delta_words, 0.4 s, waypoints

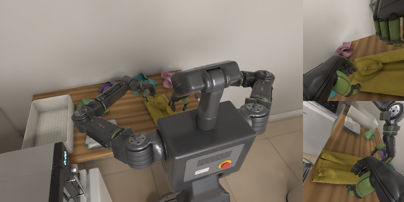R 119 877 814, 6 100 -4, -100 6 7, 37, tips 15 21 124, 21 73 125, 4 73 125, -13 73 122, -28 75 109. L -40 891 923, 11 99 5, -64 11 -76, 37, tips 14 -21 125, 21 -73 126, 4 -73 126, -12 -73 121, -28 -75 110. Base. Camera 1863, -2 71 71, 100 3 0

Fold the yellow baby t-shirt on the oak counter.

R left 8 up 1 away 109 tipnear 2 cw 27 tipleft 4 open 1t500500500i500500500m500500500r500500500l500500500 L left 16 away 24 tipnear 4 ccw 21 tipright 1 open 1t500500500i500500500m500500500r500500500l500500500 B500500500
